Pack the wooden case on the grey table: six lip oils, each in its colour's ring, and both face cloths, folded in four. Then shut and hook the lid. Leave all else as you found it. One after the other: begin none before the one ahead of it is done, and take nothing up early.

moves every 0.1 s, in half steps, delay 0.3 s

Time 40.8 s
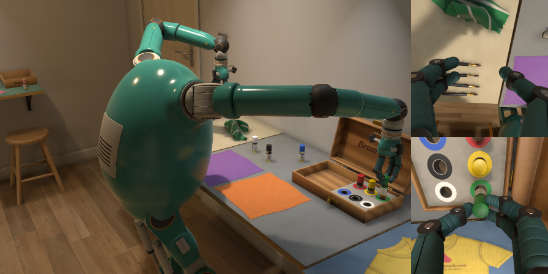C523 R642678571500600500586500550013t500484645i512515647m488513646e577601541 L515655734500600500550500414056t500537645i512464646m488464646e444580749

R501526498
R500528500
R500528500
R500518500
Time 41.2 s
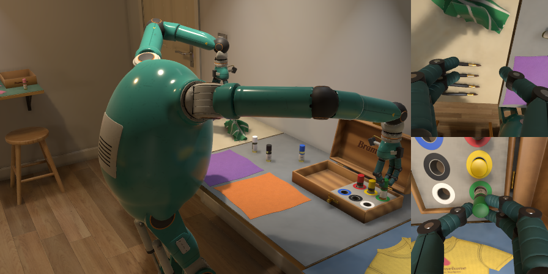C523 R642682571500600500586500550013t500484645i512515647m488513646e577603542 L515655734500600500550500414056t500537645i512464646m488464646e444580749

hold
hold
R500500500499500502500t500507497i500492497m500495498
Rt500502499i500497499m500498499
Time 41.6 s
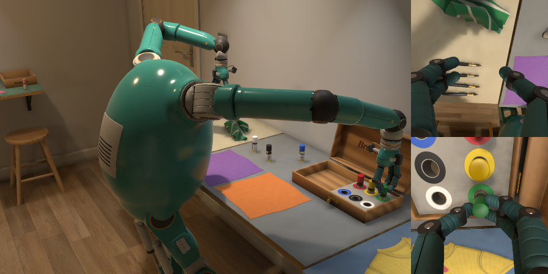C523 R642687571500600500586500550013t500484645i512515647m488513646e578606542 L515655734500600500550500414056t500537645i512464646m488464646e444580749

Rt500499500i500501500m500501500
Rt500498500i500502500m500502500
Rt500497500i500504500m500504500
Rt500496500i500504500m500505500
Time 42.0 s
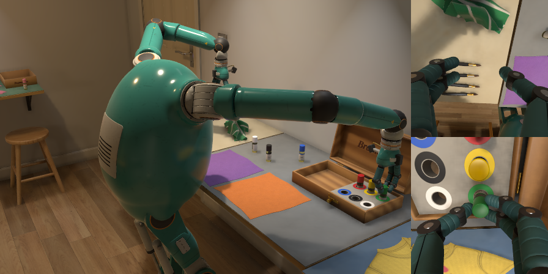C523 R642687571499600500586501550013t500484646i512515647m488513646e578606543 L515655734500600500550500414056t500537645i512464646m488464646e444580749

Rt500495500i500506500m500507500
Ri500503500
Rt500498500
hold
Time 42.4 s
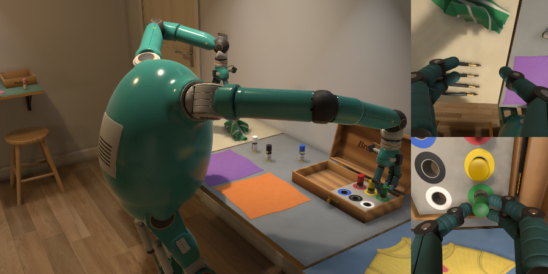C523 R642687571499600500586501550022t500480646i512520647m488517647e578606543 L515655734500600500550500414056t500537645i512464646m488464646e444580749

R500496500
R500476500
R496456505t500498500i500502500m500502500
R477450529e491462487
